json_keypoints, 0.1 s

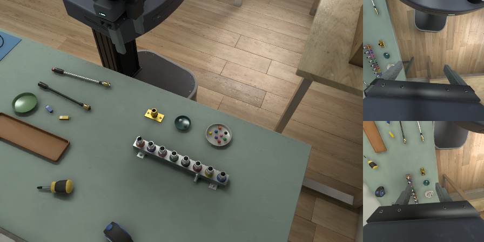R 333 -386 294, 7 2 -100, -6 100 2, 63. L 370 -76 334, 0 0 -100, 0 100 0, 110. Camera 724 -766 808, -28 44 -85, 83 56 2
{"right": {"points": [324.5, -388.8, 414.0, 335.6, -427.2, 293.6, 330.6, -344.7, 295.2]}, "left": {"points": [369.8, -76.5, 454.0, 369.7, -11.4, 334.1, 369.7, -141.4, 333.9]}}

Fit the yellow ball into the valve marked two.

{"right": {"points": [355.3, -383.5, 376.8, 375.5, -399.0, 257.6, 370.3, -356.8, 258.8]}, "left": {"points": [370.2, -75.7, 453.3, 370.2, -10.7, 333.3, 370.2, -140.7, 333.2]}}
